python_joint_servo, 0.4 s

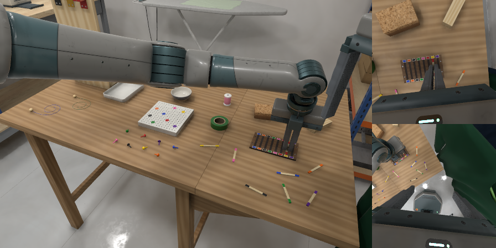R joints 97 15 -86 82 -85 97 -113, 656 -26 299, 0 0 -100, 0 -100 0, 128. L joints 65 18 -67 55 51 -83 74, 803 213 20, 17 12 -98, 65 -76 2, 5. Torso joints 753. Camera 272 -188 557, 33 72 -61, 91 -42 -1
right.servo_j([1.689, 0.266, -1.503, 1.425, -1.475, 1.685, -1.973])
right.gripper.move(0.128)
left.servo_j([1.139, 0.306, -1.171, 0.953, 0.889, -1.448, 1.298])
left.gripper.move(0.005)
torso.move(0.753)

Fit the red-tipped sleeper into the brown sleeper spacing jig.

left.servo_j([1.158, 0.268, -1.156, 0.843, 0.934, -1.458, 1.225])
left.gripper.move(0.000)
